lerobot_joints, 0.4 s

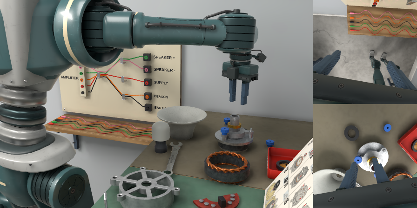R joints 85 65 -93 83 -91 83 39, 486 -433 153, 0 0 -100, -37 -93 0, 35. L joints 72 -23 59 101 103 116 110, 442 372 251, 0 0 -100, 0 -100 0, 110. Torso joints 497. Base. Camera -543 -737 481, 81 49 -31, 51 -86 -2
{"right_j1.pos": 85.1, "right_j2.pos": 65.5, "right_j3.pos": -92.6, "right_j4.pos": 82.8, "right_j5.pos": -91.3, "right_j6.pos": 82.8, "right_j7.pos": 39.0, "right_grip.pos": 32, "left_j1.pos": 72.3, "left_j2.pos": -23.2, "left_j3.pos": 59.1, "left_j4.pos": 100.7, "left_j5.pos": 103.0, "left_j6.pos": 115.6, "left_j7.pos": 110.0, "left_grip.pos": 100, "t1.pos": 497.0, "forward.pos": 0.0, "left.pos": 0.0, "turn_left.pos": 0.0}

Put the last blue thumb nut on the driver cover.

{"right_j1.pos": 78.4, "right_j2.pos": 62.8, "right_j3.pos": -92.2, "right_j4.pos": 64.0, "right_j5.pos": -89.5, "right_j6.pos": 76.3, "right_j7.pos": -20.4, "right_grip.pos": 32, "left_j1.pos": 72.3, "left_j2.pos": -23.2, "left_j3.pos": 59.1, "left_j4.pos": 100.7, "left_j5.pos": 103.0, "left_j6.pos": 115.6, "left_j7.pos": 110.0, "left_grip.pos": 100, "t1.pos": 497.0, "forward.pos": 0.0, "left.pos": 0.0, "turn_left.pos": 0.0}
